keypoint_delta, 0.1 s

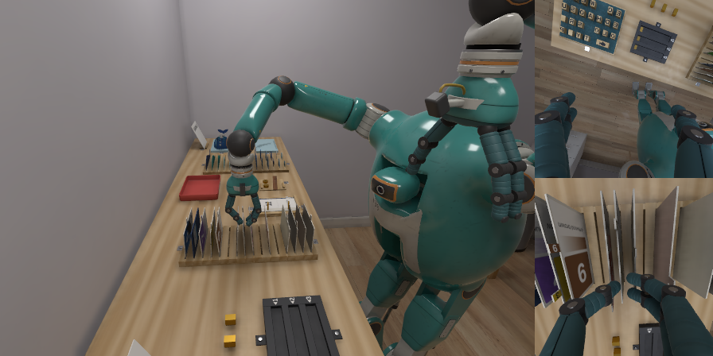R -66 459 747, 1 100 1, 100 -2 8, 8, tips 0 -13 145, 12 12 147, -12 12 146. L 266 174 380, 0 100 0, -34 0 94, 126, tips 0 75 145, 12 -74 147, -12 -74 147. Base. Camera 580, 0 40 92, 100 0 0

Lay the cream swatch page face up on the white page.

R499507510496500500504500500t500500499i500501499m500500500 L500500500 B500500500
